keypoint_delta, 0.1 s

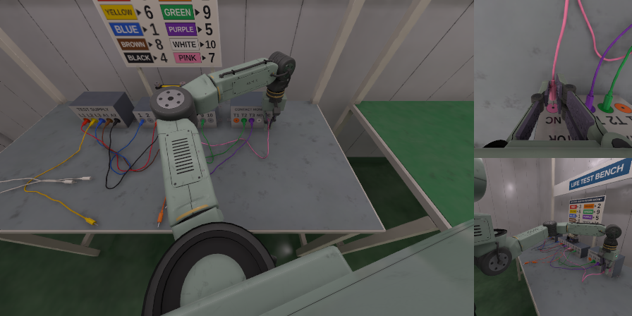R 140 462 547, 0 100 2, -100 0 0, 11. Base. Head -18 52. Camera 524, 0 79 62, 100 0 0

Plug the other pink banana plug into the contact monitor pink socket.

R500500502489500499510500499 B500500500
